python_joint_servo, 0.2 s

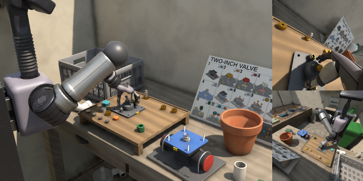R joints 126 12 56 112 81 73 -57, 462 22 92, 0 0 -100, 90 -43 0, 69, tips 12 -1 105, 20 80 105, 5 80 105, -8 34 56. Torso joints 776. Base. Camera -179 -1133 768, 47 78 -42, 85 -53 -4
arm.servo_j([2.196, 0.202, 0.971, 1.962, 1.412, 1.268, -0.991])
arm.gripper.move(0.069)
arm.move_thumb(0.012, -0.001, 0.105)
arm.move_index(0.020, 0.080, 0.105)
arm.move_middle(0.005, 0.080, 0.105)
arm.move_ring(-0.008, 0.034, 0.056)
torso.move(0.776)
base.move(0.000, 0.000, 0.000)

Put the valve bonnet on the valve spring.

arm.servo_j([2.180, 0.193, 0.958, 1.963, 1.394, 1.259, -0.972])
base.move(0.000, 0.000, 0.001)
